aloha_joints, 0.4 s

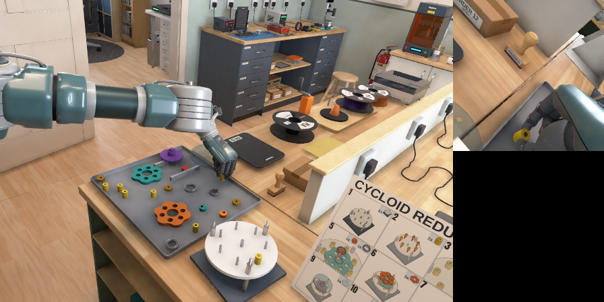R joints 82 23 -111 69 -120 87 -51, 634 -185 38, 0 -1 -100, 27 -96 1, 2, tips 15 34 124, 16 58 125, 7 43 70, -10 40 61, -21 40 56. Torso joints 773. Base. Camera -46 -775 659, 65 56 -51, 70 -70 12
[1.425, 0.410, -1.934, 1.211, -2.101, 1.518, -0.887, 0.02, 0.015, 0.034, 0.124, 0.016, 0.058, 0.125, 0.007, 0.043, 0.070, -0.010, 0.040, 0.061, -0.021, 0.040, 0.056, 0.773, 0.000, 0.000, 0.000]

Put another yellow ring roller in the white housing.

[1.527, 0.666, -1.961, 1.560, -2.140, 1.549, -0.881, 0.00, 0.017, 0.048, 0.119, 0.018, 0.044, 0.120, 0.007, 0.043, 0.066, -0.010, 0.041, 0.058, -0.021, 0.041, 0.053, 0.773, 0.000, 0.000, 0.000]
